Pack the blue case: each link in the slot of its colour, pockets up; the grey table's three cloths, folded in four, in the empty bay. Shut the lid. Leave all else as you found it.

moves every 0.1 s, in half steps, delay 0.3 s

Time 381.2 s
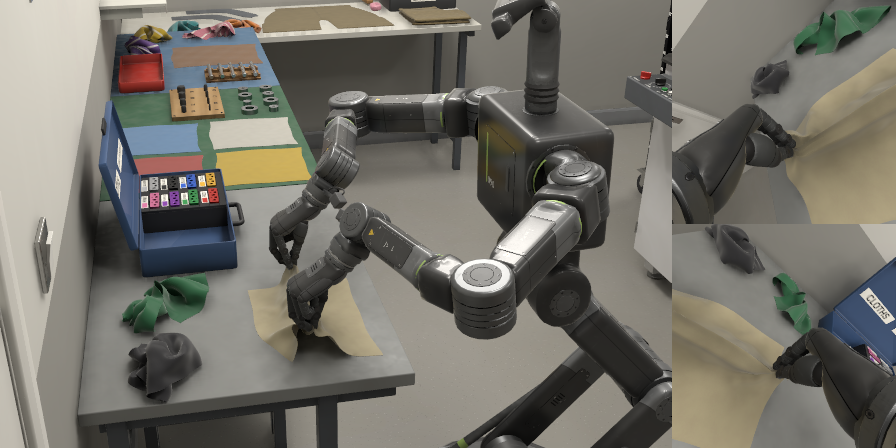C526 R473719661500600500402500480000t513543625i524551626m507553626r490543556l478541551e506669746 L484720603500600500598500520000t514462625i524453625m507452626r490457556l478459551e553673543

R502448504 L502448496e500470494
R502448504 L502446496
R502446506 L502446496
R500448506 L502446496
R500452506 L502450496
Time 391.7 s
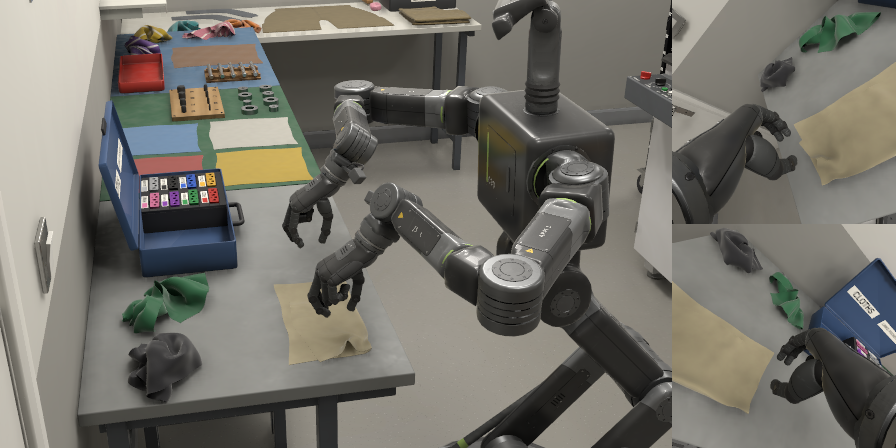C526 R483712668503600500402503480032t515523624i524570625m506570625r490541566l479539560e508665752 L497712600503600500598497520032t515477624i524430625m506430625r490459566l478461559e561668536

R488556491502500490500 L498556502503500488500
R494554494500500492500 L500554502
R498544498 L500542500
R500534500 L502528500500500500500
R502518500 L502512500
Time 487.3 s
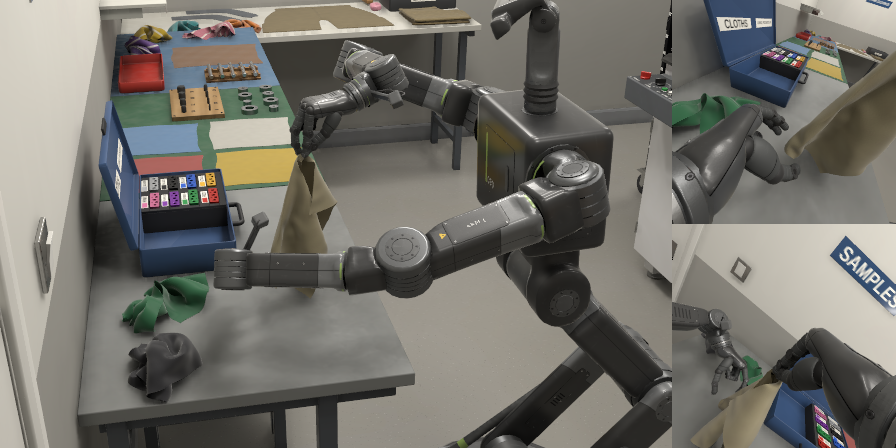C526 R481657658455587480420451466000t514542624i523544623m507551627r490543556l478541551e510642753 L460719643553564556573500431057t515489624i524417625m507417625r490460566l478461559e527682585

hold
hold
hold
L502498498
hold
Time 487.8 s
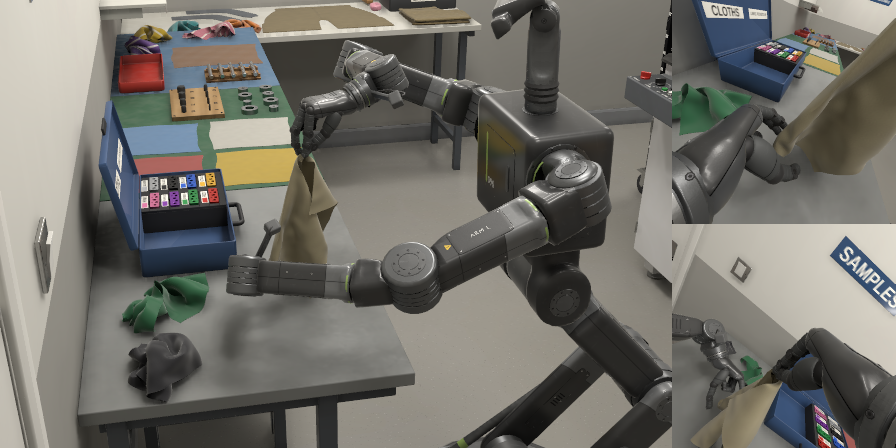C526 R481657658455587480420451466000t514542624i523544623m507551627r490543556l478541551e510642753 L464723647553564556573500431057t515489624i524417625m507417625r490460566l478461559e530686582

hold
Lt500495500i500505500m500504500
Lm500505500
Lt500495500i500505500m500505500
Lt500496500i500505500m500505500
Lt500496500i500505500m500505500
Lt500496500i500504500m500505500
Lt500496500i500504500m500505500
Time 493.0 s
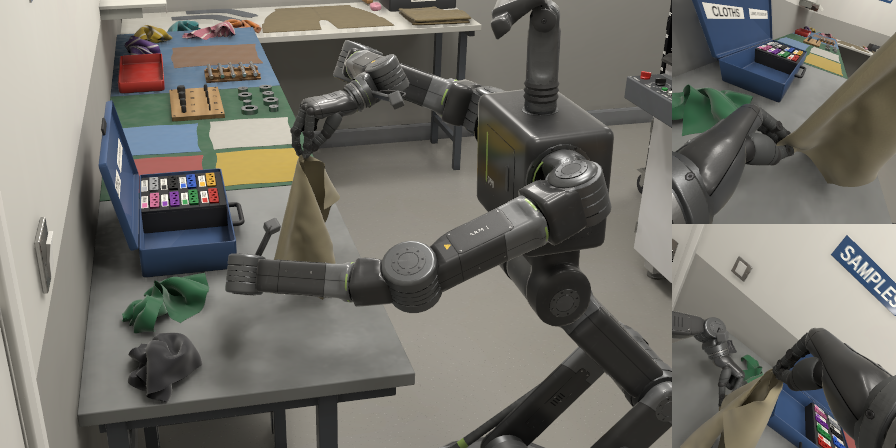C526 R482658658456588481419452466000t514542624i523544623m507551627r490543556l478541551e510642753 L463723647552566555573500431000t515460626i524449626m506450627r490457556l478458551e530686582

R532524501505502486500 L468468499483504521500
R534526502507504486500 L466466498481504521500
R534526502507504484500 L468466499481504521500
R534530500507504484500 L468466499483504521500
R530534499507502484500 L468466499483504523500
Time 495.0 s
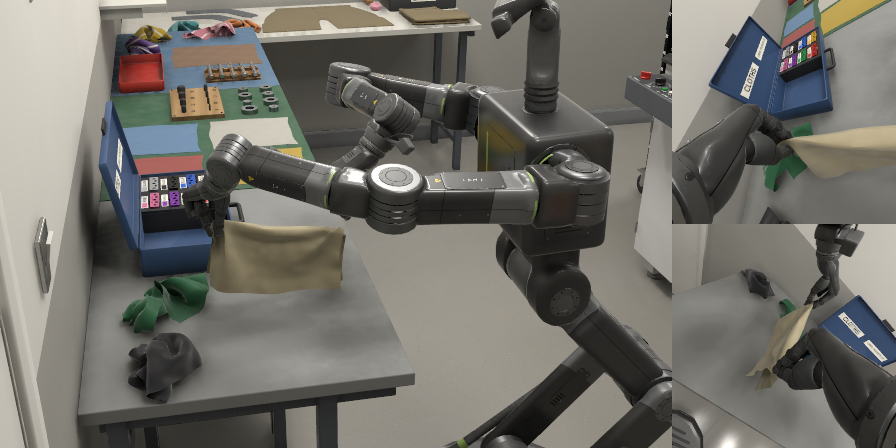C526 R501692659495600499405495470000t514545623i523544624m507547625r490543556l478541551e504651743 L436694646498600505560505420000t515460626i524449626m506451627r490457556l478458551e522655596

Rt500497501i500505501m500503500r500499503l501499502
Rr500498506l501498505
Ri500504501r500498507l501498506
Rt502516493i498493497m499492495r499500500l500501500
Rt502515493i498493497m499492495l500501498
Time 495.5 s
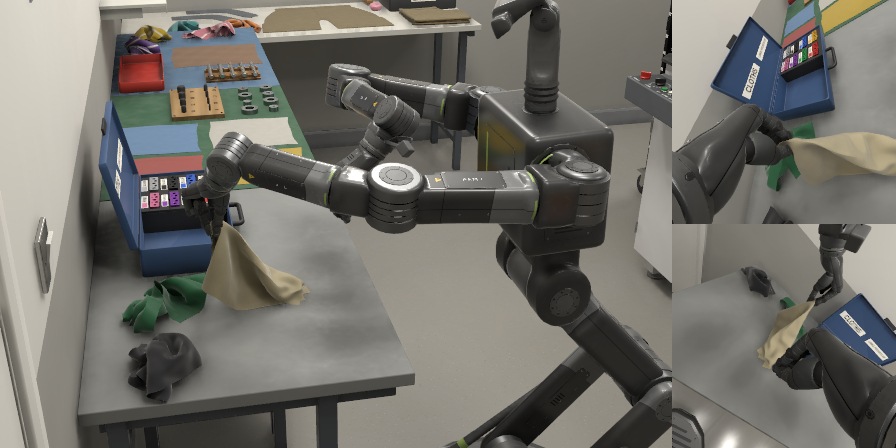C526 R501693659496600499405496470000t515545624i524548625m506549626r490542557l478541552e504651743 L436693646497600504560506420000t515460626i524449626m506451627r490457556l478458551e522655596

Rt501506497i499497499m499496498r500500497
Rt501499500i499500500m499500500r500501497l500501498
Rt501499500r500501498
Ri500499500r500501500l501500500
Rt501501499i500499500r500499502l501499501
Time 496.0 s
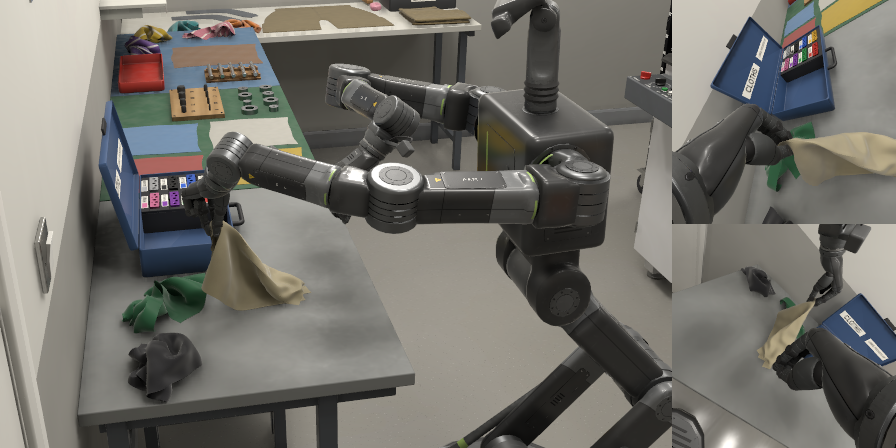C526 R501693659496600499405495470000t515546623i524550625m506550625r490541559l478541554e504651743 L436693646497600504560506420000t515460626i524449626m506451627r490457556l478458551e522655596

Rl501499502
Rt501501499r500499502
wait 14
Ri500500499
hold
R502498500498500500500t501499500i500501500m499501500 L504494498
R498496506494502500500t500487502i502511503m500512502r500500502l500500502 L508488496502504500500
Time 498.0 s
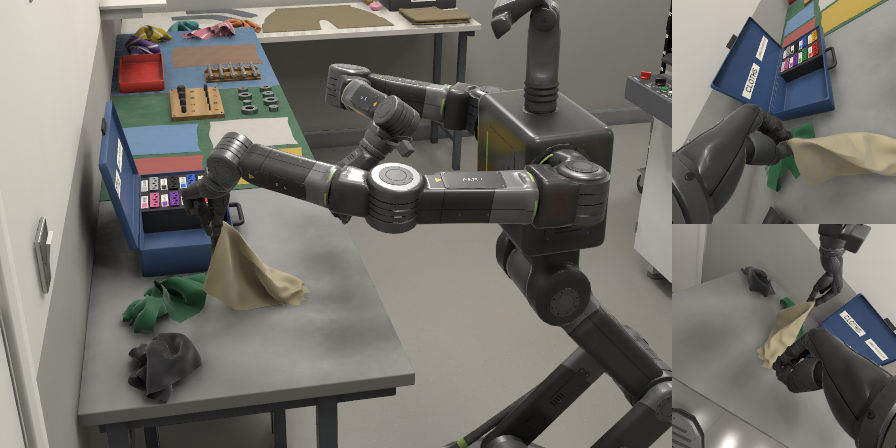C526 R501693659496600499405495470000t515544623i525550626m505551625r490541560l479540555e504651743 L436693646497600504560506420000t515460626i524449626m506451627r490457556l478458551e522655596

R493494512488504499500t500472502i502522502m500524502r500501503l500499504 L512480495504506502500
R489494518480506499500t500468501i501531501m501531500r500500504 L516476493504506502500
R487494521476508499500i499520499r500500502l500499503 L518472493504506502500
R483492525472510499500i498513498r500500502 L518466491504508502500
R481492527472512499500r500499501 L520462491506508502500
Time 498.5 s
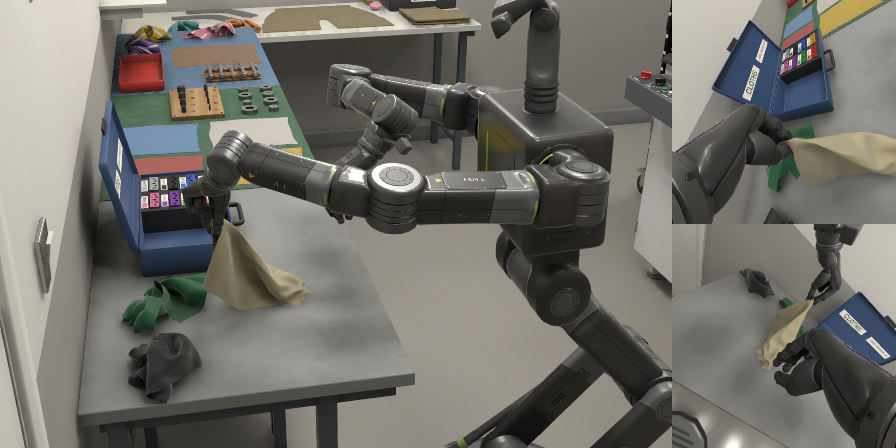C526 R500693660496600495404495471013t515533624i526561628m505561627r490541562l479540556e505652746 L437692646496600506558507419000t515460626i524449626m506451627r490457556l478458551e522655594

R483492527470512499500 L523458489506510502500
R483494527470510499500r500499501 L525456489508510502500
R481494527470510499500t500501501i499499500m501499500 L527456489508512504500
R483494527472512499500 L527456487508512504500
R483494525470512499500 L527454487508512504500e507484474
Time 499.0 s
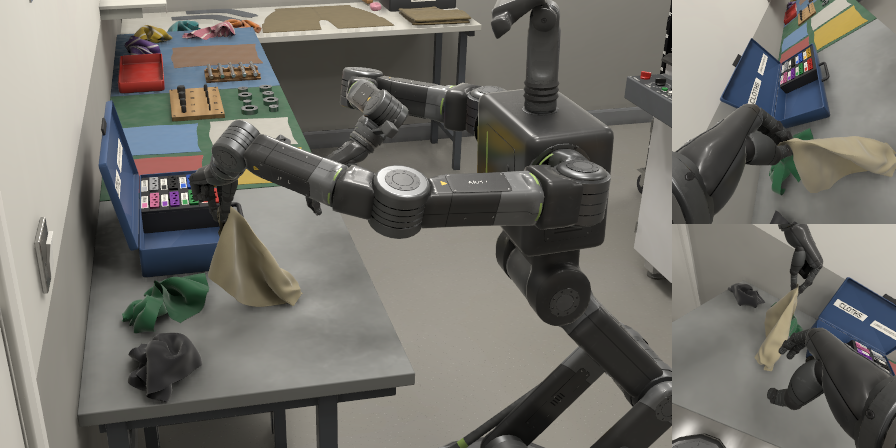C526 R496691666496596472402491482059t515510624i525583626m506584626r490541565l478539559e514659762 L441683644495599510552511415000t515460626i524449626m506451627r490457556l478458551e524653587

R483494525470512501500 L527454487508510502500
R481494527470510501500 L527456487508510502500
R483494527470510499500 L529456487508512502500
R481494527470512499500 L529456485510512504500
R483494525470512499500 L531458485510512504500
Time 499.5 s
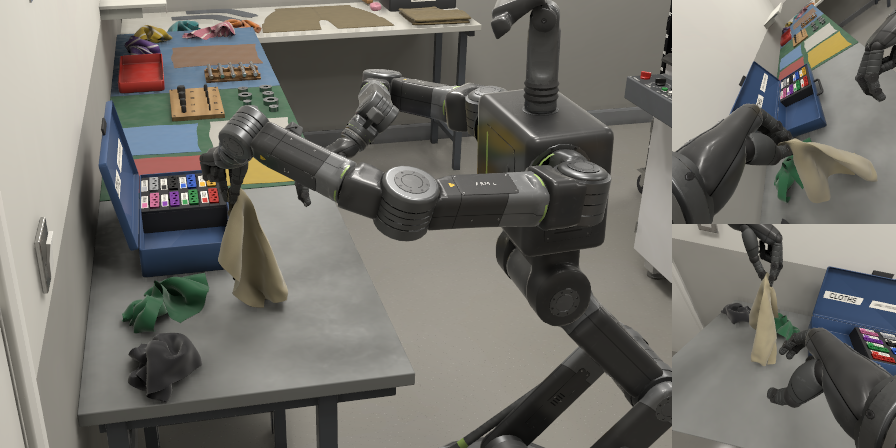C526 R490690672494585448401489494057t515511625i524583626m507583626r490540566l478539559e526664776 L447672642492598517543519412000t515460626i524449626m506451627r490457556l478458551e526650579

R483494523472510499500 L531460483510510502500
R483494523472510499500 L533460483512510503500
R481494525470512499500 L533460481512510503500
R483496525470512501500 L533462483512512503500
R483496525470512501500 L531462485512512503500
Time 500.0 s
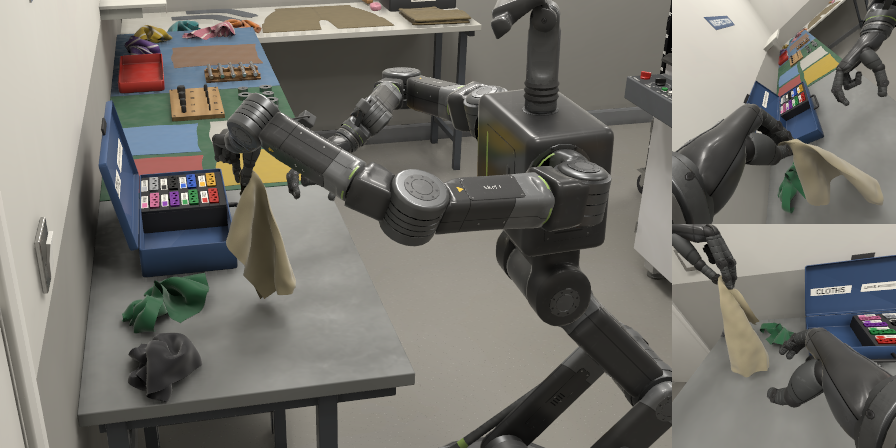C526 R485688678490570429401491506057t515511625i524583626m507583626r490540566l478539559e539666785 L454662639491596525533527410000t515460626i524449626m506451627r490457556l478458551e529649573

R483496523472510499500 L529466485510510502500
R485496521474510499500 L525468485508508502500
R487496517476508499500 L523472487508508502500
R491496514482506499500 L521476489508506500500e507496488
R494494510486504499500 L516480491506506500500e506492490
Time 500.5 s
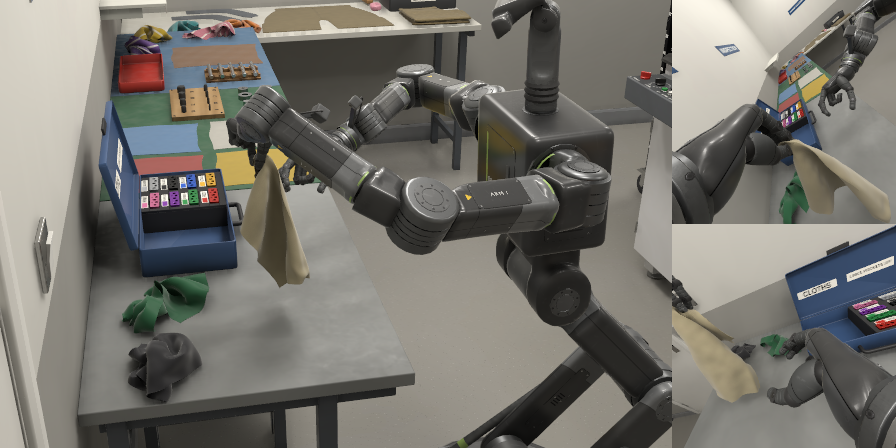C526 R479687684483549415402495517057t515511625i524583626m507583626r490540566l478539559e548666790 L461653636491593535524537410000t515460626i524449626m506451627r490457556l478458551e531650567

R496496508490504500500 L514482493504504502500e504494492
R498498506494504500500 L510488494504504502500
L508492496
hold
hold
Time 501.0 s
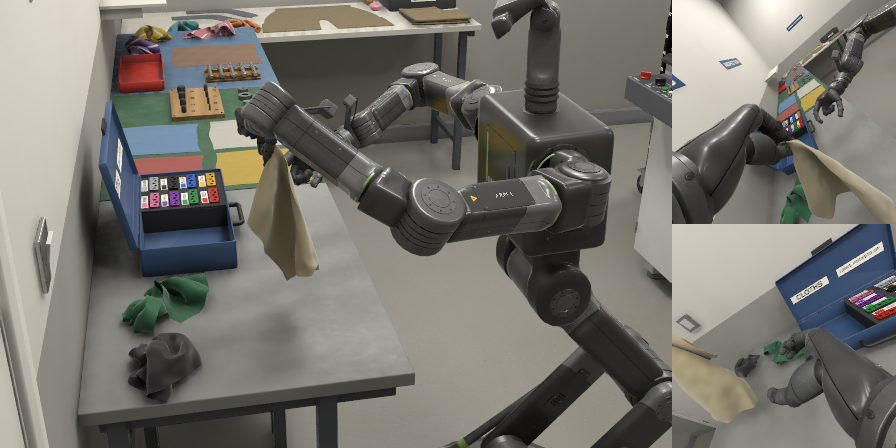C526 R476686687479536409403500522057t515511625i524583626m507583626r490540566l478539559e551666792 L465647634492591541519542411000t515460625i524449626m506450627r490457556l478458551e533650565

hold
hold
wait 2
R502496496
L504496496
hold
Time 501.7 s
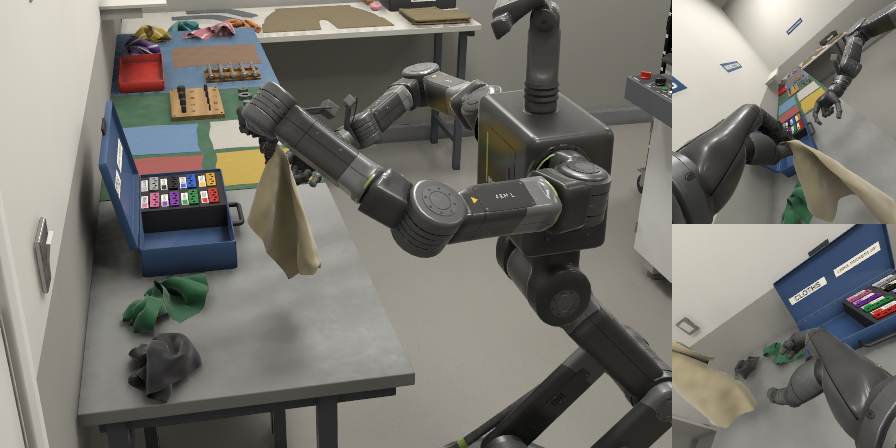C526 R476686688478535409403500523057t515511625i524583626m507583626r490540566l478539559e552666792 L466647634492590542518543411000t515460625i524449626m506450627r490457556l478458551e533650564

hold
hold
hold
hold
R497492486494496502500m500498500
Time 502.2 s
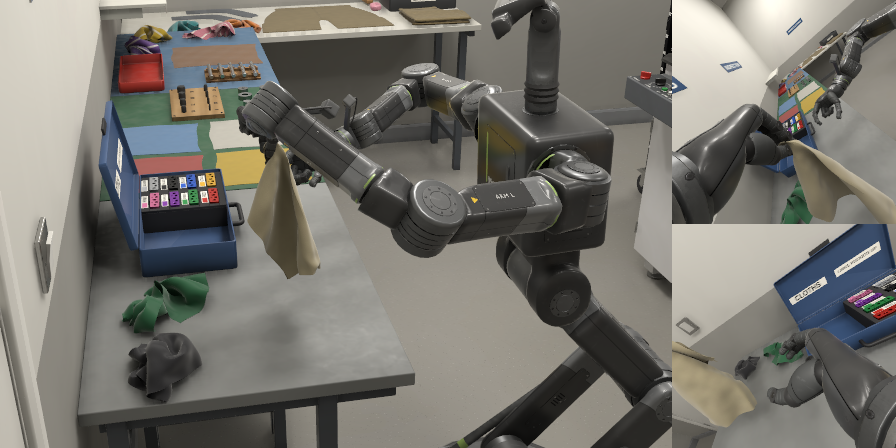C526 R476686688478535409403500523057t515511625i524583626m507583626r490540566l478539559e551666792 L466646634492590542518543411000t515460625i524449626m506450627r490457556l478458551e533650564

R489486471490492502500t500506500i500494500m500494500e474508489
R482480455486486501500t500510500i500490500
R477474443484484501500i500495500m500494500
R473472435480480501500t500504499i500495499m500495499
R469468433480480503500t500501499i500497499m500497499
R469468431478480503500t500507499i499494499m500496499r500500499l501500499
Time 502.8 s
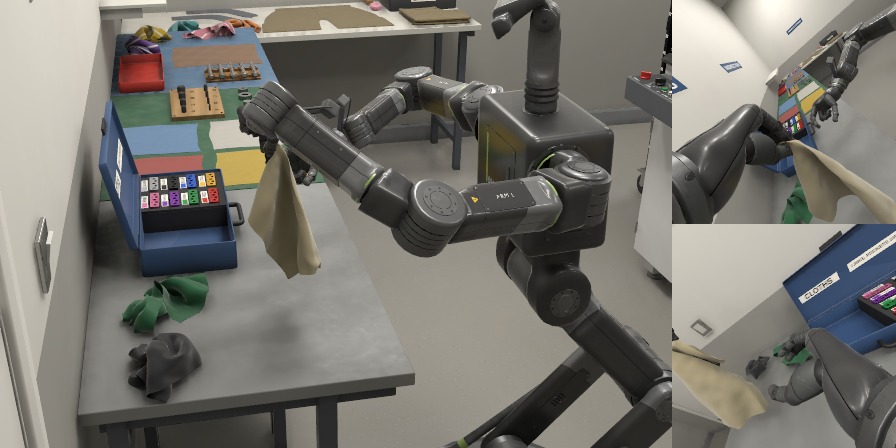C526 R473683681484528405401501517045t515517625i524576626m507578626r490540566l478539559e547668790 L466646634492590542518543411000t515460625i524449626m506450627r490457556l478458551e533650564

R471468431478480503500t500501500i499500500m500499500r500500501l501500500
R473470435480480501500t500506499i500498500m500496499r500500499l500500499
R475472441482482501500t499497500i501502500m500501500r500500501l500500501
R480480453486486501500
R487486467490492502500m500502501
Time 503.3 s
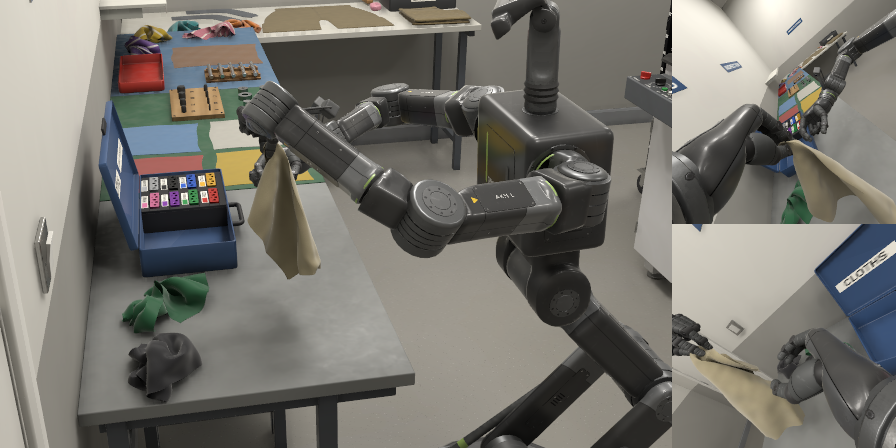C526 R466675664502509400400501498034t515523624i523571625m506573625r490540566l479539559e532675779 L466646634492590542518543411000t515460625i524449626m506450627r490457556l478458551e533650564

R495490482
R500494494498498500500
hold
hold
hold
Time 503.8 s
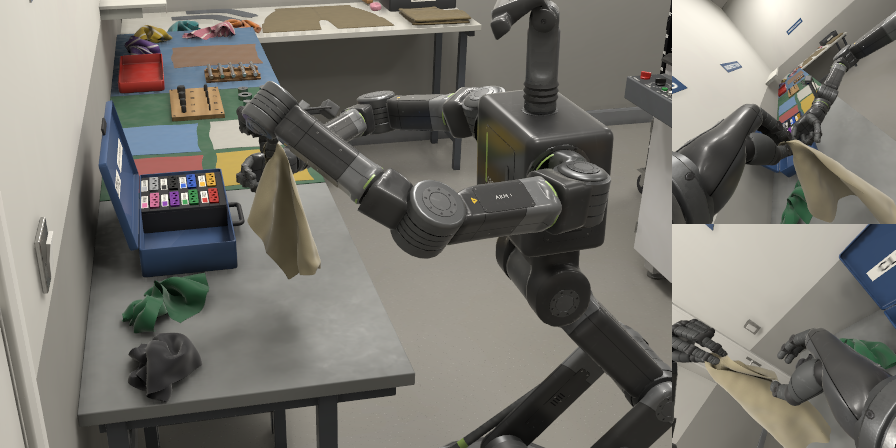C526 R462671655511500401401500489038t515521624i524573625m507574625r490540566l479539560e523677771 L466646634492590542518543411000t515460625i524449626m506450627r490457556l478458551e533650564

R502498498
hold
R504498496
R505498488
R505498476
R508498464
R508498456
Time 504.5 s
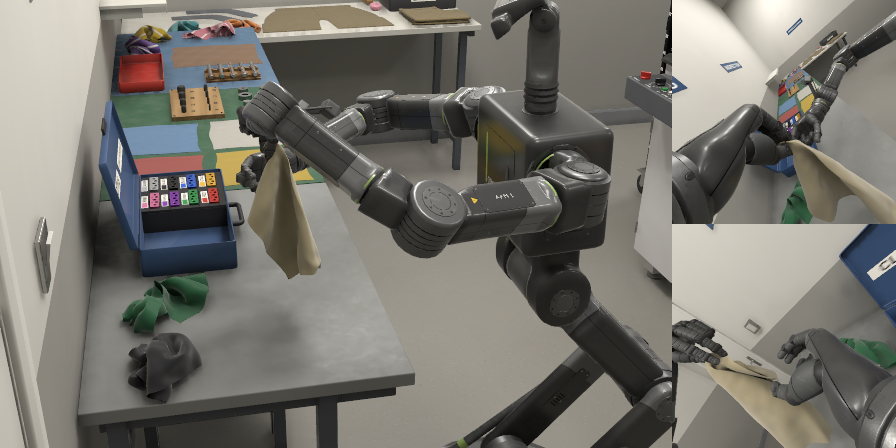C526 R462671655511500401401500489038t515521624i524573625m507573625r490540566l479539560e523676771 L466646634492590542518543411000t515460625i524449626m506450627r490457556l478458551e533650564

R508498452
R508500454
R508498466
R505498478
Re494498492
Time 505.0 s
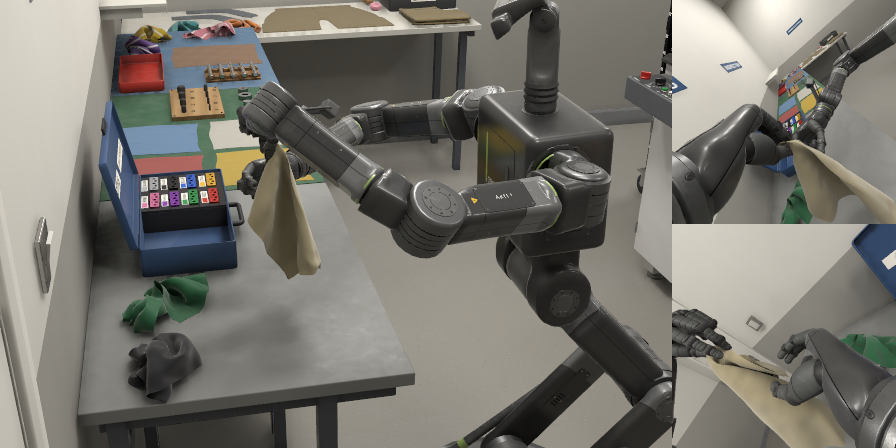C526 R464671645511500401401500489038t515521624i524573625m507573625r490540566l479539560e519681765 L466646634492590542518543411000t515460625i524449626m506450627r490457556l478458551e533650564

hold
hold
hold
hold
hold
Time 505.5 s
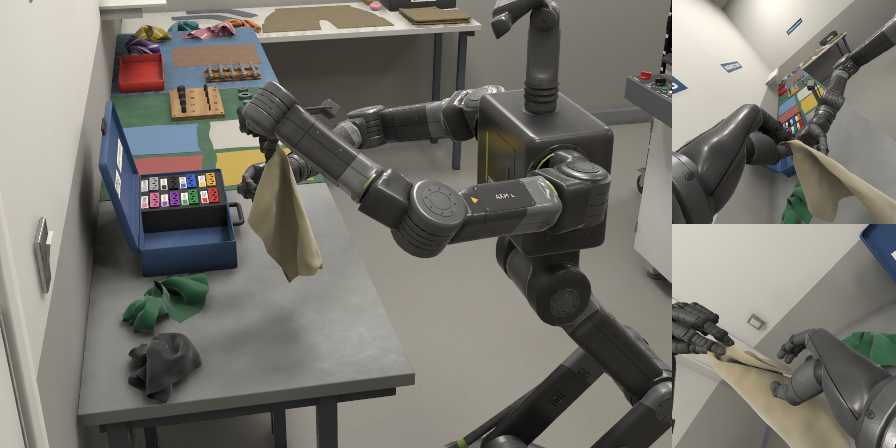C526 R464671641511500401401500489038t515521624i524573625m507573625r490540566l479539560e517683761 L466646634492590542518543411000t515460625i524449626m506450627r490457556l478458551e533650564

hold
R504498500
hold
hold
hold
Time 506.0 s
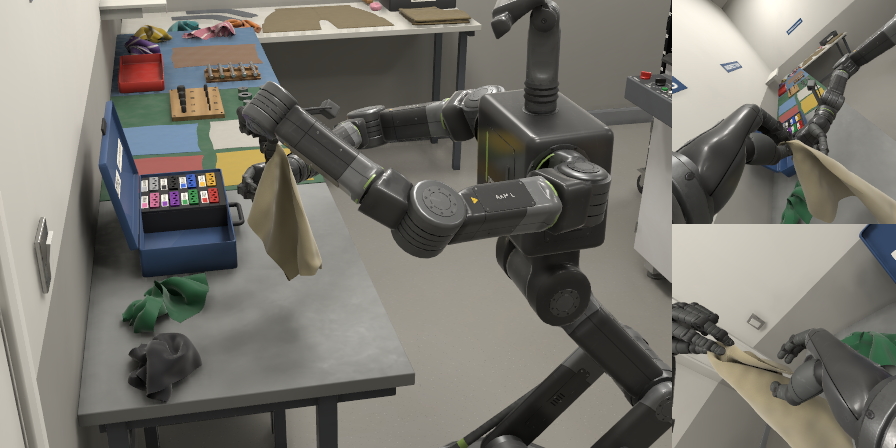C526 R464671641511500401401500489038t515521624i524573625m507573625r490540566l479539560e517683761 L466646634492590542518543411000t515460625i524449626m506450627r490457556l478458551e533650564

hold
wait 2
Rt500504501i500497501m500495500
hold
Rt500505500i500496500m500495500
Rt500506500i500494500m500495500
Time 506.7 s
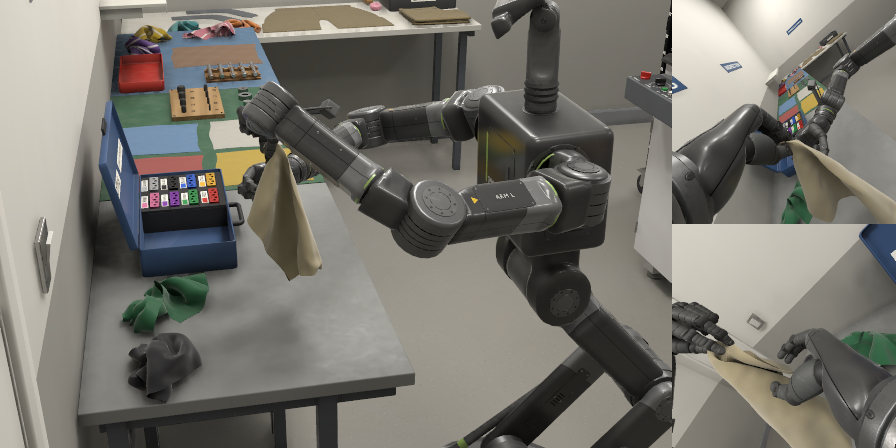C526 R464671642511500401401500489038t515521624i524573625m507573625r490540566l479539560e517683761 L466646634492590542518543411000t515460625i524449626m506450627r490457556l478458551e533650564

Rt500505500i500494500m500495500
Rt500504500i500495500m500495500
Rt500505500i500494500m500494500
Rt500505500i500494500m500495500
Rt500505500i500494500m500494500
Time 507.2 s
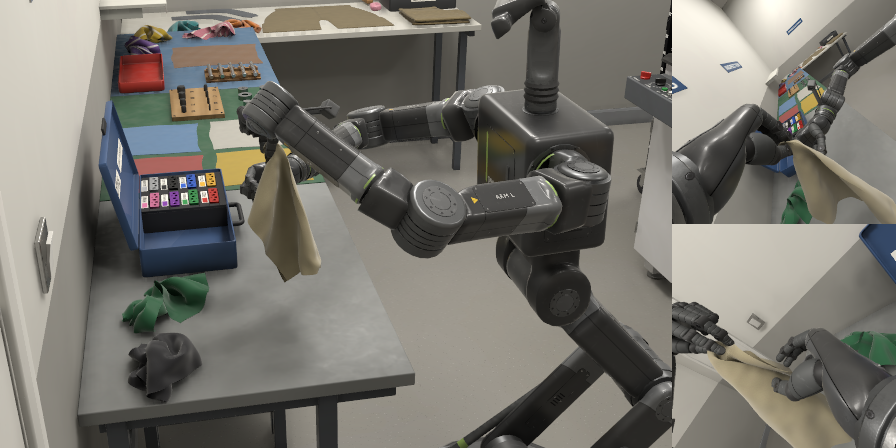C526 R464671642511500401401500489023t515528625i524566626m506566626r490540566l479539560e517683761 L466646634492590542518543411000t515460625i524449626m506450627r490457556l478458551e533650564

Rt500505500i500494500m500494500
Rt500505500i500494500m500494500
Rt500505500i499494500m500494500
Rt500505500i499493500m500494500
Rt500506500i500493499m500494500
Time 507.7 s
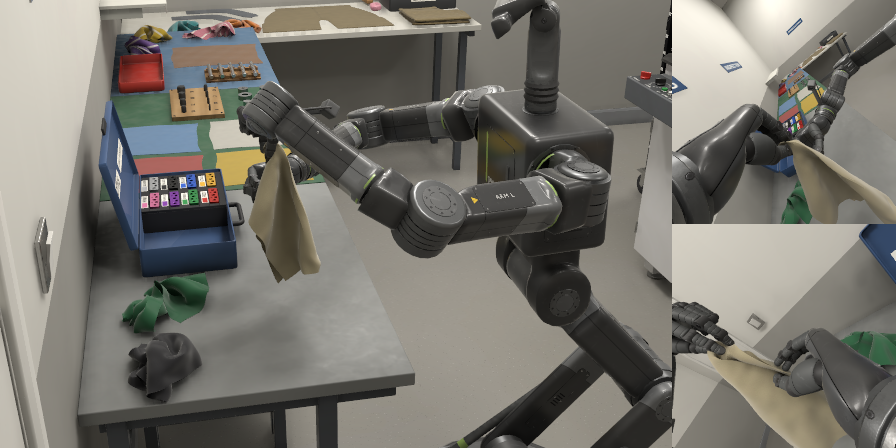C526 R464671642511500401401500489008t515534625i524557626m507557626r490540566l479539560e517683761 L466646634492590542518543411000t515460625i524449626m506450627r490457556l478458551e533650564

Rt500507499i500494498m500494499
Rt500508499
Rt501515495i497493498m499492496r500500499l500500499
Rt503525490i496489496m498488493r500500497l501500497
Rt504533484i494484493m497483490
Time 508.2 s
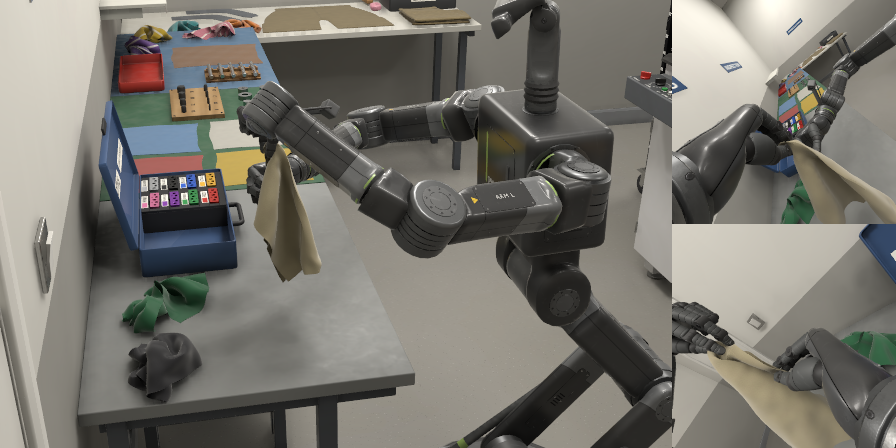C526 R464671642511500401401500489000t515538626i525550626m507551627r490540566l479539560e517683761 L466646634492590542518543411000t515460625i524449626m506450627r490457556l478458551e533650564

Rr500500497
Rt504533484r500500497l501500497
hold
Rr500500497
Rr500500497l500500498
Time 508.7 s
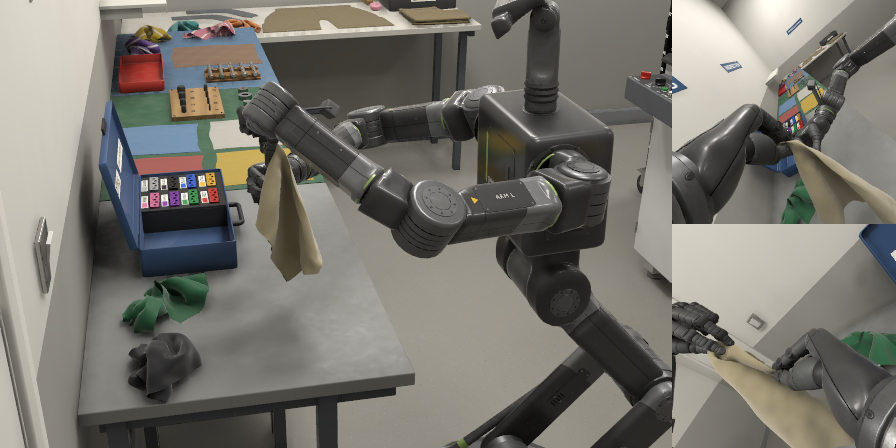C526 R464671642511500401401500489000t515539626i525548625m507550627r490540563l479539557e517683761 L466646634492590542518543411000t515460625i524449626m506451627r490457556l478458551e533650564

Rl500500498
Rr500501497
Rl500501498
hold
Rr499501499
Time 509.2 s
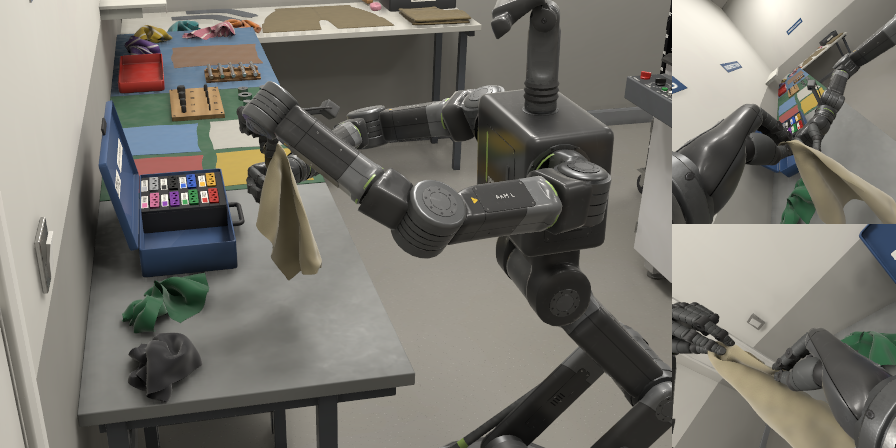C526 R464671642511500401401500489000t514539625i524548625m507550627r491540559l479539553e517683761 L466646634492590542518543411000t515460625i524449626m506451627r490457556l478458551e533650564

Rl500501499
Rr499501499
Rr500501499
Rr500502499l500501500
hold
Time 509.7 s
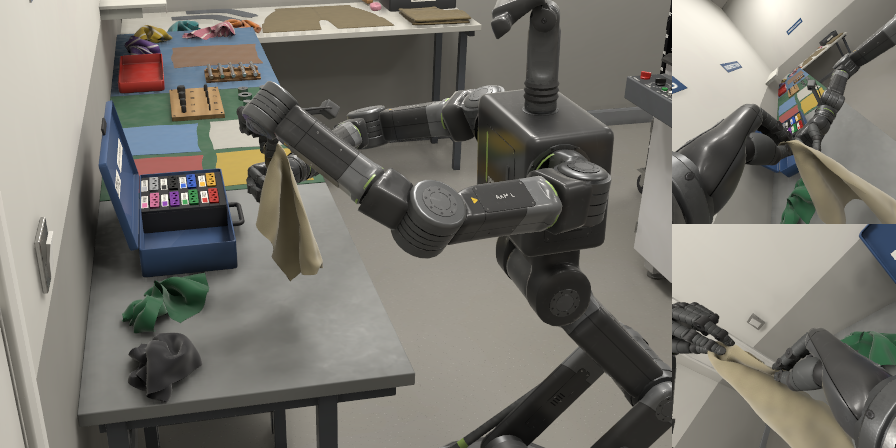C526 R464671642511500401401500489000t514539625i524548625m507550627r490541557l479541551e517683761 L466646634492590542518543411000t515460625i524449626m506451627r490457556l478458551e533650564

hold
hold
hold
hold
hold
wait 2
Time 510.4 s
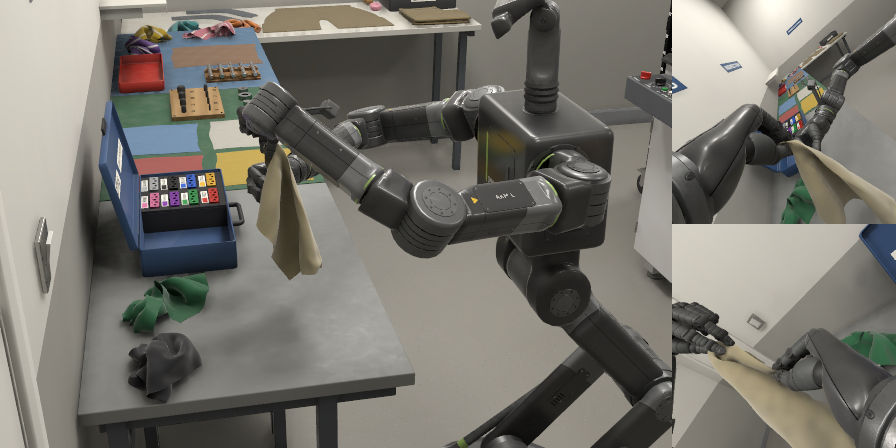C526 R464671642511500401401500489000t514539625i524548625m507550627r490543556l478542551e517683761 L466646634492590542518543411000t515460625i524449626m506451627r490457556l478458551e533650564

hold
R502496500506500502500 L504500498
R502494502510502504500 L504500496498498500500
R504490506516502507500 L504500496
R504488508522502509500t504533485 L506500496
R504482510526502511500 L506502496500498500500
R504482508528502511500 L506502496
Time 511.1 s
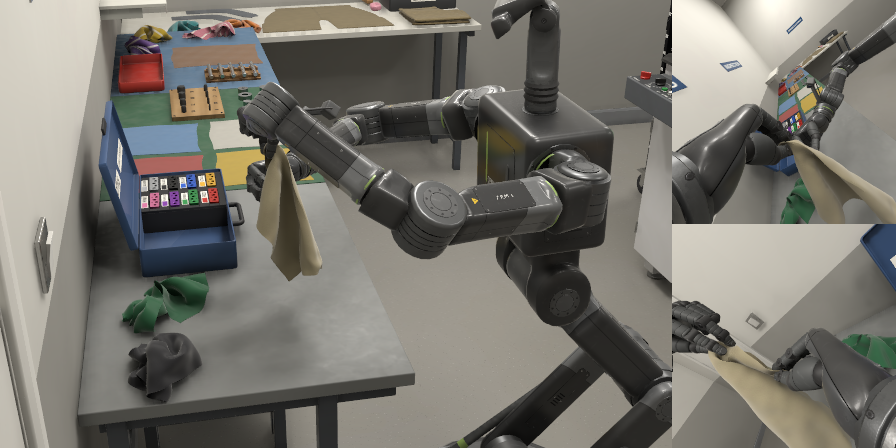C526 R464671642510505401401498489000t514539625i524548625m507550627r490543556l478542551e517680762 L466647633491591541519542411000t515460625i524449626m506451627r490457556l478458551e534650564

R504482508530502511500 L504502496498498500500
R504484510530502511500e500412506 L504502494
R504484510532502511500 L504502494
R504482508532502511500 L506502494500498500500
R506482508532502511500 L506502496
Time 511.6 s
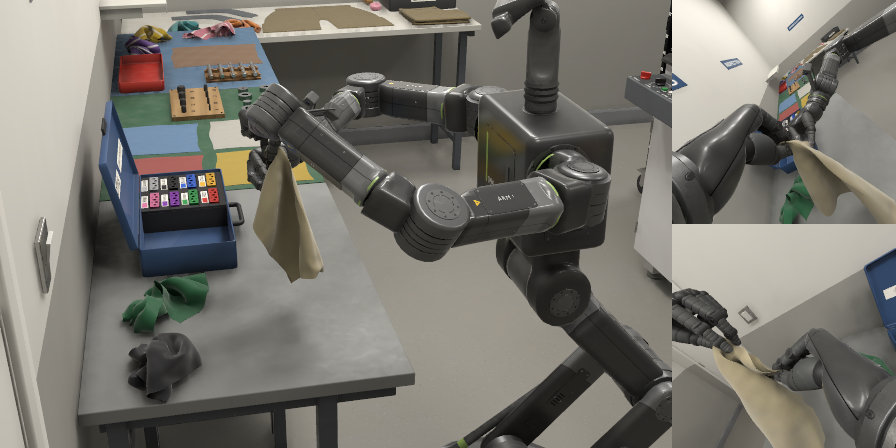C526 R464668644507528404401491490000t514539625i524548625m506550626r490543556l478542551e516663765 L467648632491591540520541411000t515460625i524449626m506451627r490457556l478458551e534650562

R506484508530502511500 L506504494498498500500
R504484508530500511500 L506504494498498500500
R504484508531500513500 L506502494
R504482506531502513500 L506504494500498500500
R506480504530502511500e509442482 L506504494498496500500
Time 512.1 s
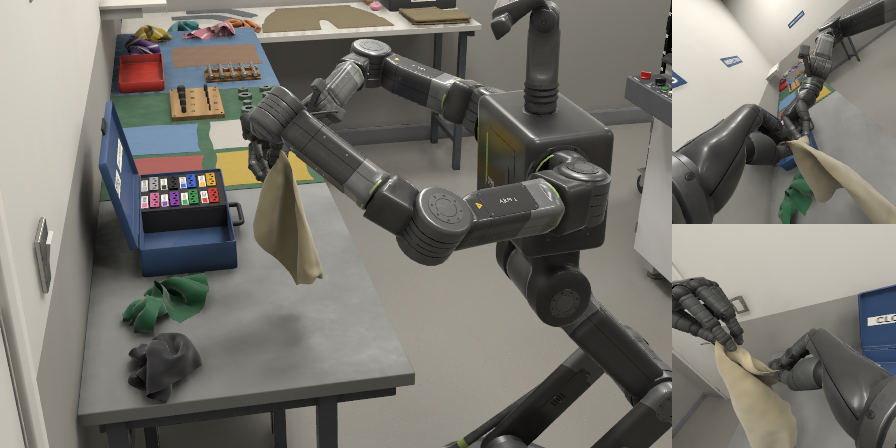C526 R465666648501552415402483489000t514539625i525548625m506550626r490543556l478542551e517644764 L468649631491591539521541411000t515460625i524449626m506451627r490457556l478458551e535651561

R506478504530502511500e511442482 L506504494
R506478502530502511500e509446478 L506502494
R506480502530502511500e507454476 L506504494500498498500
R504478502530502511500e509452474 L504504496
R504478504531502513500 L504504496498498500500
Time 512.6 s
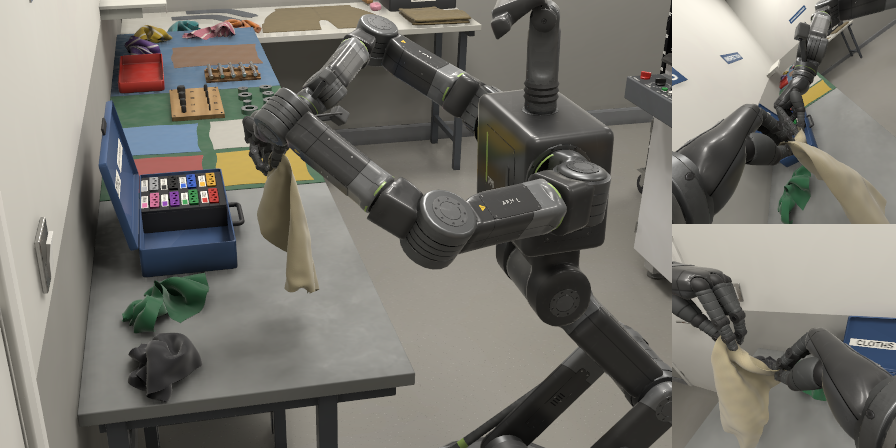C526 R465662650493572431404476485000t514539625i525548625m506549626r490543556l478542551e520629761 L469650630490592538523540411000t515460625i524449626m506450627r490457556l478458551e537652559

R504476502531502513500 L504500496
R506478502530502511500 L506498496
R506478502530502511500 L504500496500498500500
R506480504530502511500 L504500496
R504480504530502511500 L504500496498498500500
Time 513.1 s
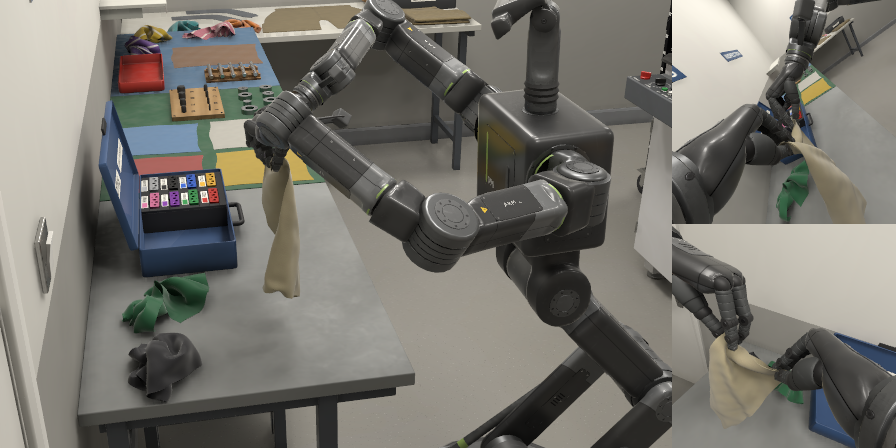C526 R465658651483586452407470479000t514539625i525548625m506549626r490543556l478542551e522618755 L469652629490592537525539411000t515460625i524449626m506450627r490457556l478458551e537652558

R504484504524502511500 L504500496
R504486504520502509500 L502500496
R502490506516502507500e509480482 L502500496
R500492506512502505500 L504500494
L504500494498498500500
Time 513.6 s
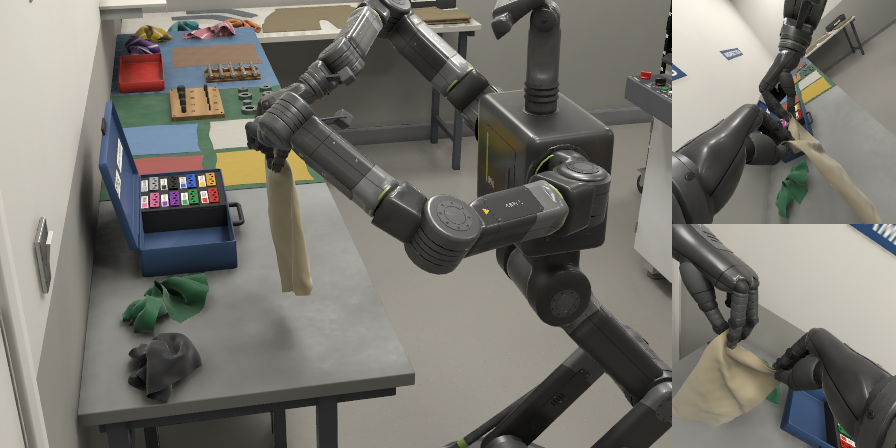C526 R465654653473593473410466473000t514539625i525548625m506549626r490543556l478542551e524610748 L470652629490592537526538411000t516459625i525448626m506450627r490457556l478458551e538653557

L502498494t501480492
hold
hold
hold
hold
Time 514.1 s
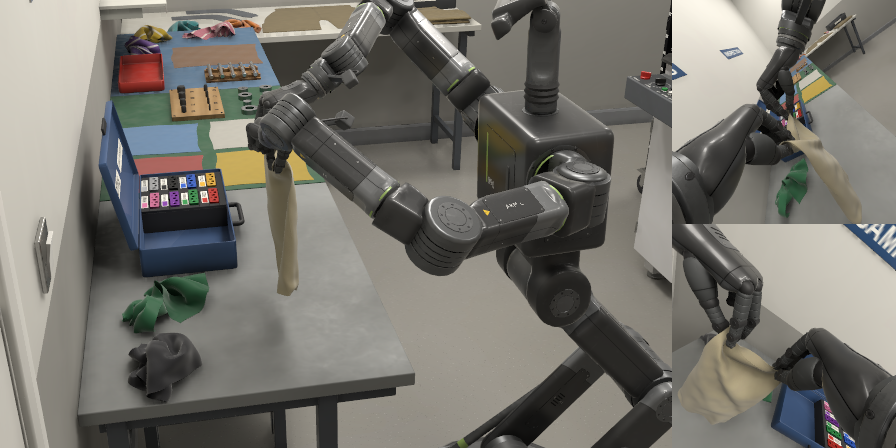C526 R465653653471593480410466472000t514539625i525548625m506549626r490543556l478542551e526606745 L470653629489592537526538411000t516459625i525447626m506449627r490457556l478458551e538653556

hold
hold
hold
hold
hold
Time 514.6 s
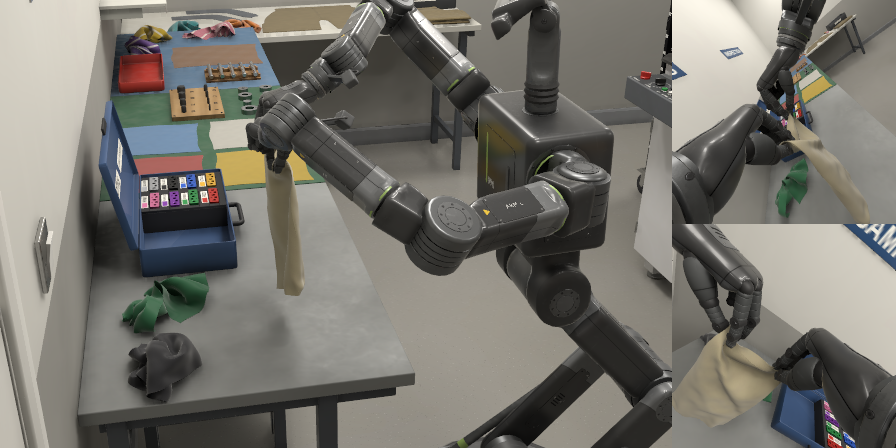C526 R465653653471593480410466472000t514539625i525548625m506549626r490543556l478542551e526606745 L470653629489592537526538411000t516459625i525447626m506449627r490457556l478458551e538653556

hold
hold
hold
hold
hold
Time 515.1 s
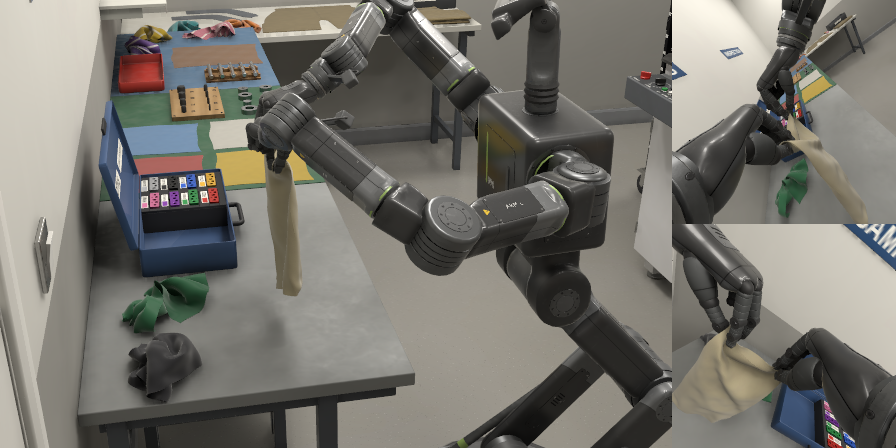C526 R465653653471593480410466472000t514539625i525548625m506549626r490543556l478542551e526606745 L470653629489592537526538411000t516459625i525447626m506449627r490457556l478458551e538653556

hold
hold
hold
hold
hold
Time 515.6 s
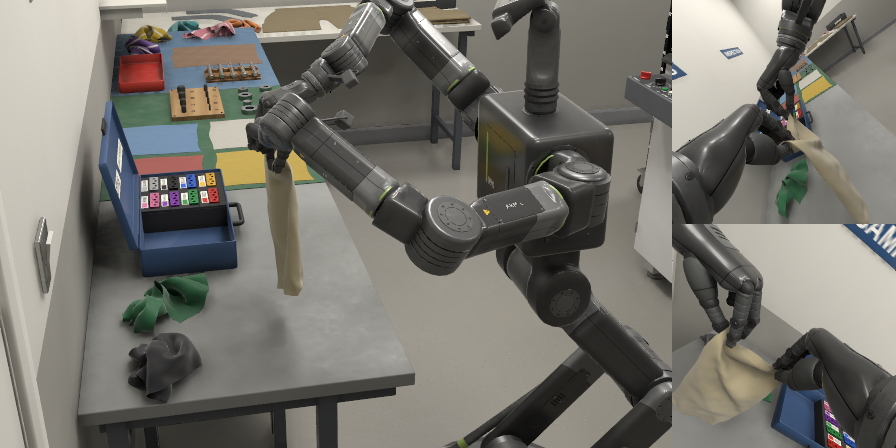C526 R465653653471593480410466472000t514539625i525548625m506549626r490543556l478542551e526606745 L470653629489592537526538411000t516459625i525447626m506449627r490457556l478458551e538653556

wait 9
R500494504500500502500 L502494496498498504500
R500490504500502504500 L502490496496494508500
R500486502500502506500 L502486496493492514500
R502486502500502508500 L502484496489490518500
R500484502500502510500 L502482498489488520500
R500482502500504510500 L502482500489486520500
R498480502499504512500 L502482500489486520500
R498480500501504512500 L500482500489486522500
